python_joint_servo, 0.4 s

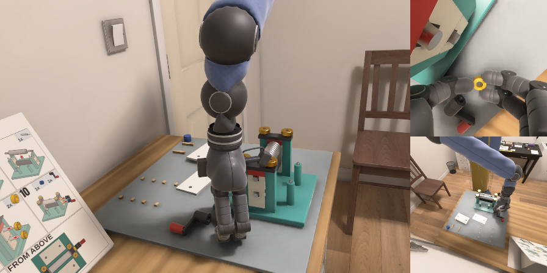R joints 98 9 -116 88 -64 6 68, 790 85 14, 5 2 -100, -20 98 1, 10, tips 0 -18 159, 15 14 160, -15 14 161. Torso joints 717. Camera 778 612 429, 7 -92 -38, -100 -4 -8
arm.servo_j([1.708, 0.154, -2.021, 1.542, -1.122, 0.100, 1.193])
arm.gripper.move(0.010)
arm.move_thumb(0.000, -0.018, 0.159)
arm.move_index(0.015, 0.014, 0.160)
arm.move_middle(-0.015, 0.014, 0.161)
torso.move(0.717)

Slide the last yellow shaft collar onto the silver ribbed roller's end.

arm.servo_j([1.715, 0.156, -2.015, 1.547, -1.130, 0.105, 1.195])
arm.gripper.move(0.006)
arm.move_thumb(0.000, -0.017, 0.157)
arm.move_index(0.015, 0.012, 0.159)
arm.move_middle(-0.015, 0.012, 0.159)
